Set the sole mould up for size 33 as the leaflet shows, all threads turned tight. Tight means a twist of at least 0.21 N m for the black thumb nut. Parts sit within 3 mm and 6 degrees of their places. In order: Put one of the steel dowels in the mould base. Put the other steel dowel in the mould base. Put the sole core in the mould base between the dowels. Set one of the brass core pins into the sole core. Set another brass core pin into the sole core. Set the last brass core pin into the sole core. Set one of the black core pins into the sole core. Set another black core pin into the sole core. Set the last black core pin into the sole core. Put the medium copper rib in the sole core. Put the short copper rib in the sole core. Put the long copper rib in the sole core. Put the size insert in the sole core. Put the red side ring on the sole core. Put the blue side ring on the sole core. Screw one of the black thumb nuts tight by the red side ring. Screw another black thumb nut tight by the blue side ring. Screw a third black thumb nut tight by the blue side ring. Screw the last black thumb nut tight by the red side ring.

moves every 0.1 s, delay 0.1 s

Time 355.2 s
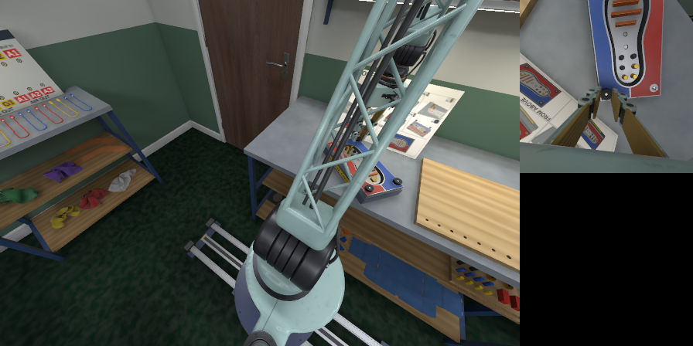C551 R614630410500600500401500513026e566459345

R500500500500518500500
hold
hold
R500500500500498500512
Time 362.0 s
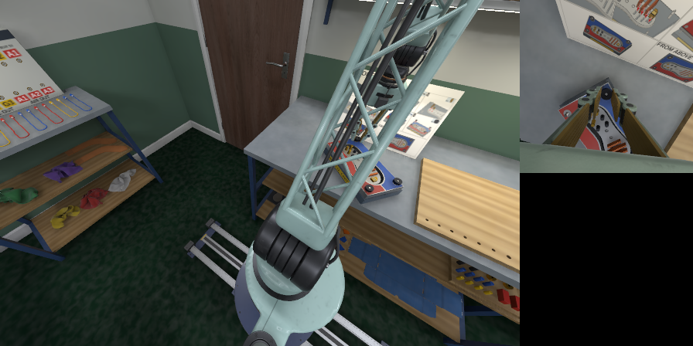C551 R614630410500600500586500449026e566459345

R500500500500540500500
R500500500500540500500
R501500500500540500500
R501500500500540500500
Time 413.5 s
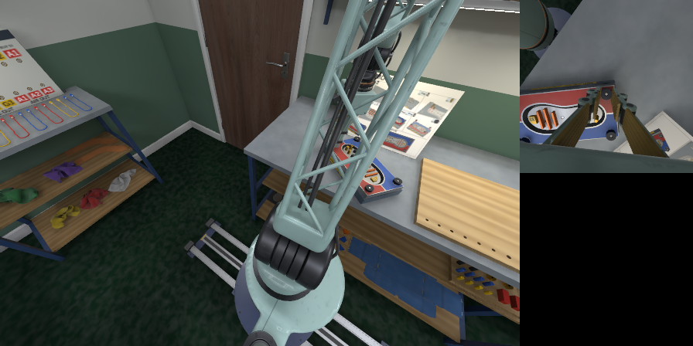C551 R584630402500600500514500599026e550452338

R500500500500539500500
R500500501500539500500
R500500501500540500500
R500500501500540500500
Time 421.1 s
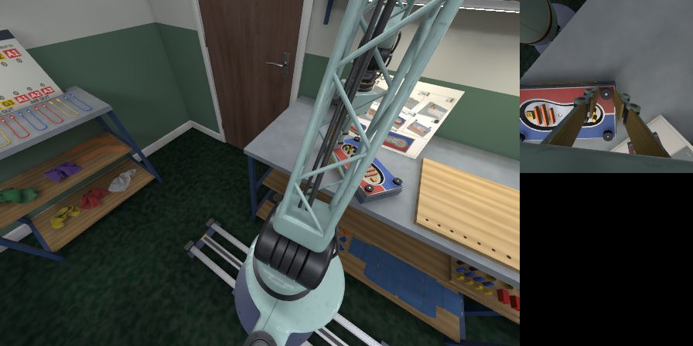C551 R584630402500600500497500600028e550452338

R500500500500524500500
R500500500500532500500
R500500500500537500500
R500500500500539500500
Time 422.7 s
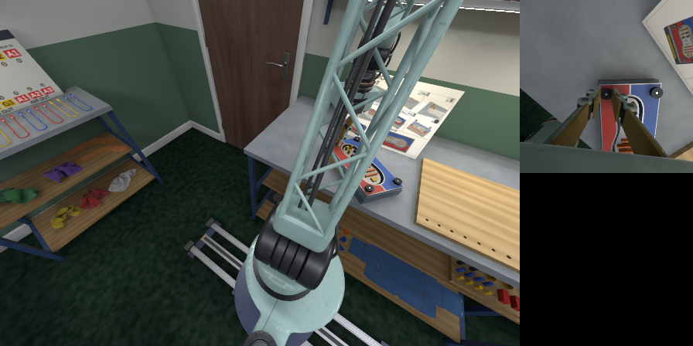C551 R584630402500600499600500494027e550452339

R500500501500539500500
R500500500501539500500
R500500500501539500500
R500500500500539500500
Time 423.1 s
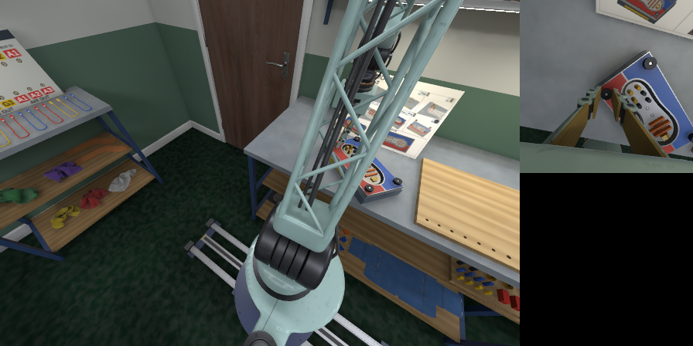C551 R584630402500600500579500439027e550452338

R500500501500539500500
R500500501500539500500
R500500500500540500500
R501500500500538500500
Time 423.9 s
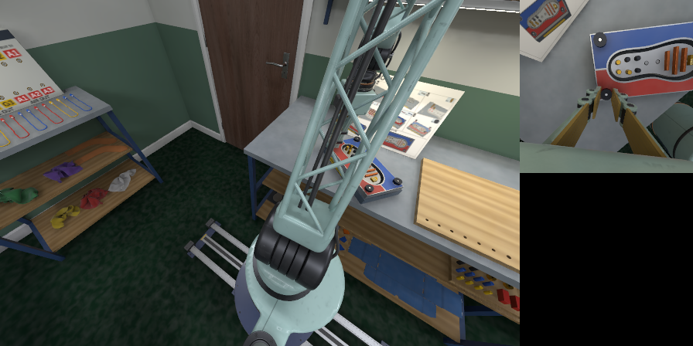C551 R584630402500600500497500400027e550452339

R500500500500513500500
R500500500500514500500
R500500500500522500500
R500500500500532500500
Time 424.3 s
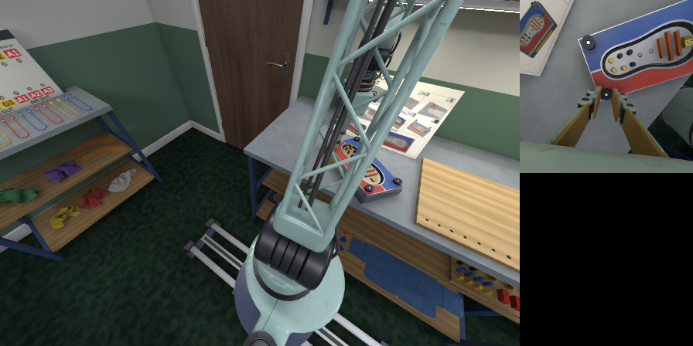C551 R584630402500600500472500404026e550452339

R500500500500531500500
R500500500500491500500
hold
hold
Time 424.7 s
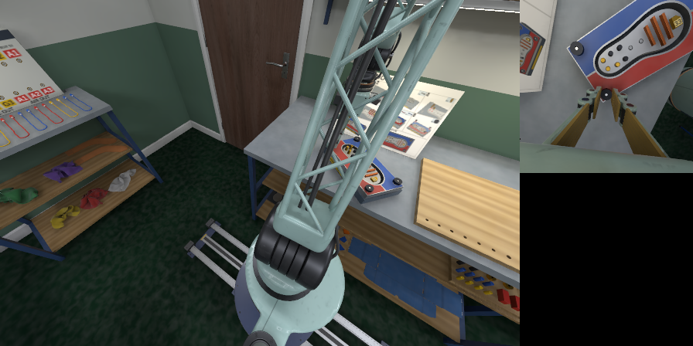C551 R584630402500600500465500406026e550452339

hold
hold
R500500500500498500534
hold
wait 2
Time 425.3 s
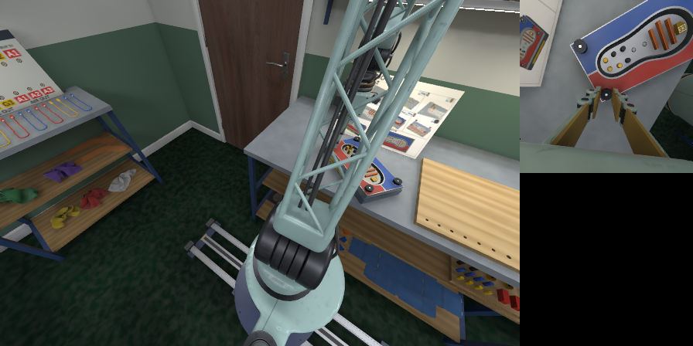C551 R584630402500600500466500406040e550452339

hold
hold
hold
hold
R500491500
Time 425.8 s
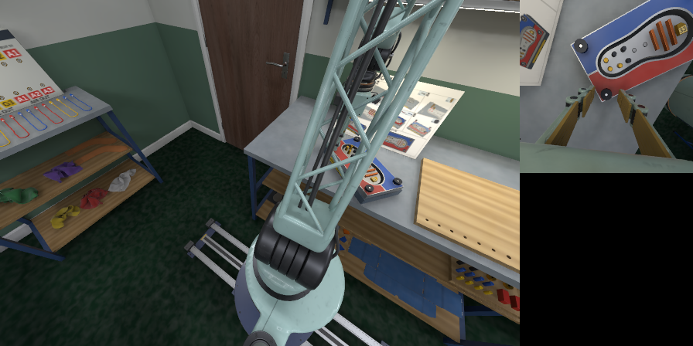C551 R584630402500600500467500406060e550452339

R500482499
R502472497
R506467493
R512466484
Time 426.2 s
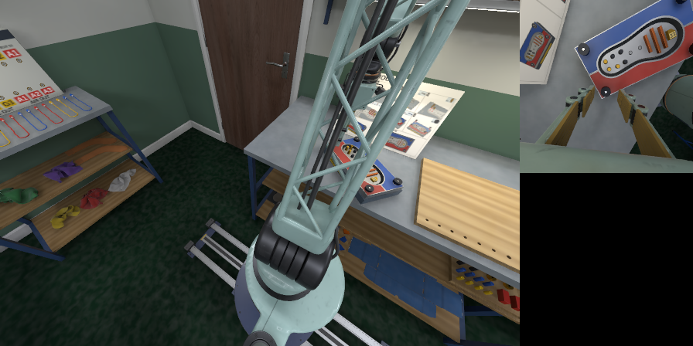C551 R585619400500600500467500406060e546448330

R518471476
R523478469
R525481465
R525484466
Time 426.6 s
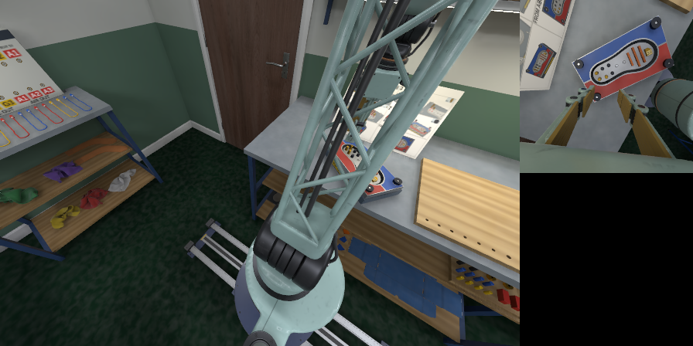C551 R594608388499600501467501406060e544444316

R523486469
R518489476
R512493484
R506497493
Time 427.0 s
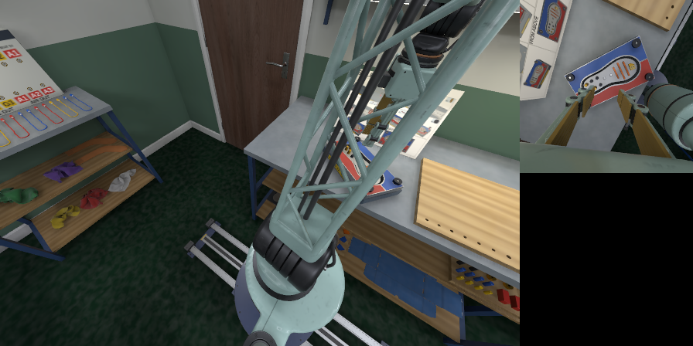C551 R602603378499600502467501406060e543443308

hold
hold
R500500499499500499500
hold
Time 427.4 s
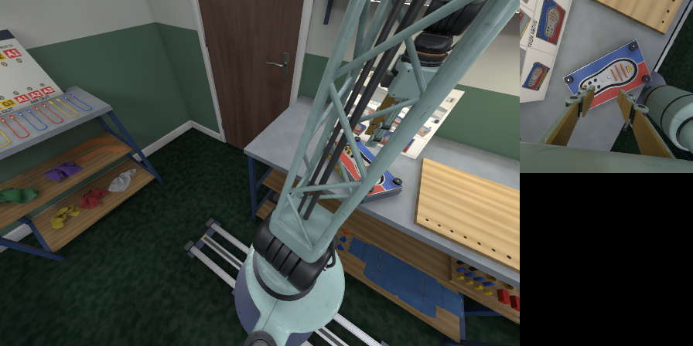C551 R602603377500600500467500406060e543443308

R500500500
hold
hold
hold
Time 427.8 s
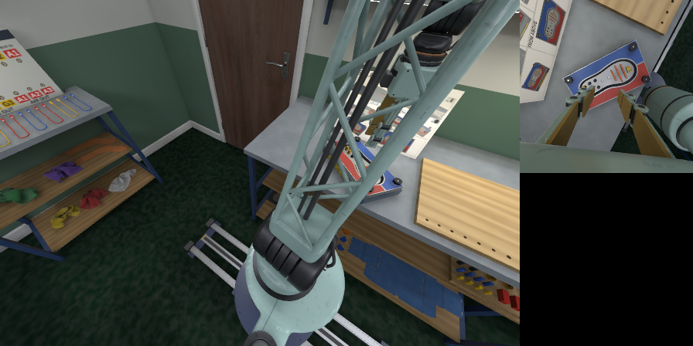C551 R602603377500600500467500406060e543443309

hold
hold
hold
hold
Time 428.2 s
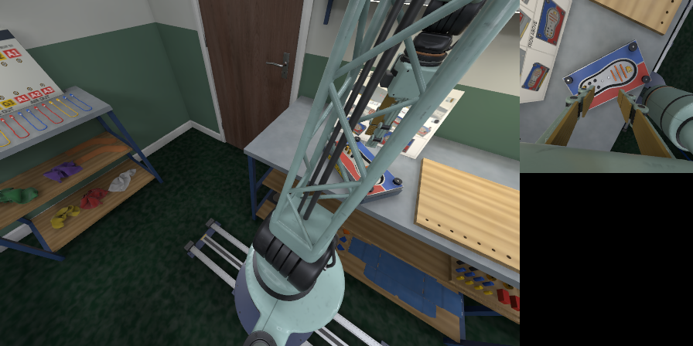C551 R602603377500600500467500406060e543443308

hold
hold
hold
hold
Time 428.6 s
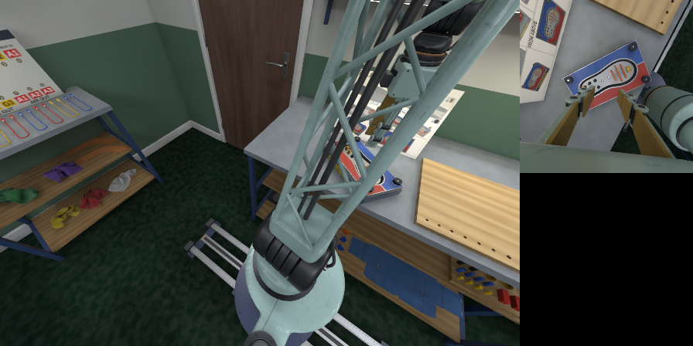C551 R602603377500600500467500406060e543443308

done
